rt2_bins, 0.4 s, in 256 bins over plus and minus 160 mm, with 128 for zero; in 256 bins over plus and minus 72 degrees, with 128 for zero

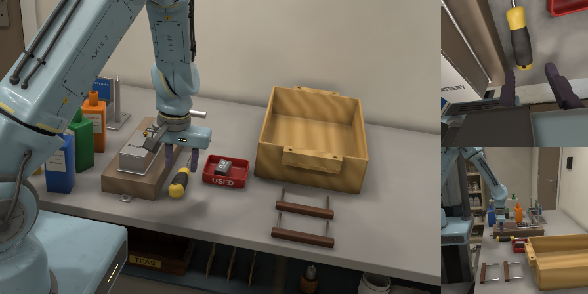R 205 413 75, 0 0 -100, 100 2 0, 43. Camera 439 -476 632, -13 86 -49, 98 19 9

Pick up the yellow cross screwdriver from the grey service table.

0 128 128 125 128 128 128 104
